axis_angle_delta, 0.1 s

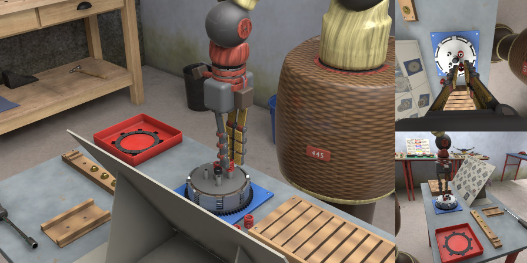R 459 -95 105, -1 0 -100, -98 17 1, 17. Camera 1154 331 620, -71 -51 -49, -57 82 -3

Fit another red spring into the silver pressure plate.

position: -0.1 0.0 -0.9; rotation: 0.60 -0.80 -0.08 0.1; gripper: 1.2
